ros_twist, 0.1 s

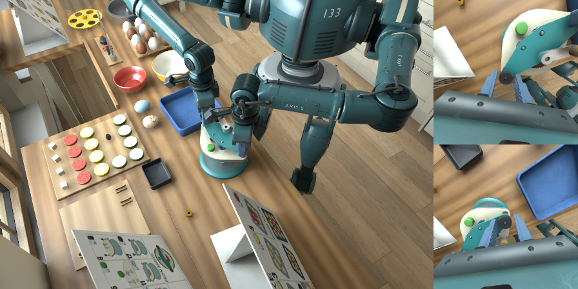R 348 -207 151, 0 0 -100, -82 -58 0, 36. L 415 -61 152, 0 0 -100, -98 -22 0, 36. Base. Camera 921 92 869, -54 -25 -80, -38 92 -3

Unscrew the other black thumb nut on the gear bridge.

right_twist: {linear: {x: -0.002, y: -0.003, z: -0.009}, angular: {x: -0.01, y: -0.03, z: -1.41}}
right_gripper: {position: 0.023}
left_twist: {linear: {x: 0.000, y: -0.003, z: -0.004}, angular: {x: 0.00, y: 0.00, z: -1.41}}
left_gripper: {position: 0.023}
cmd_vel: {linear: {x: 0.000, y: 0.000}, angular: {z: 0.00}}
